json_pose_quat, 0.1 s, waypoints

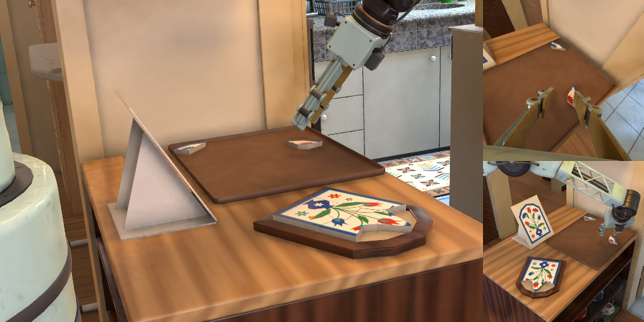R 691 848 91, -43 40 -80, 70 71 -2, 56. Camera 151 -516 439, 26 92 -29, 95 -29 -7
{"arm": {"position": [0.691, 0.848, 0.091], "rotation": [0.293, -0.365, -0.877, -0.109], "gripper": 0.056}}

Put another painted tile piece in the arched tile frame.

{"arm": {"position": [0.697, 0.889, 0.072], "rotation": [0.295, -0.379, -0.868, -0.128]}}
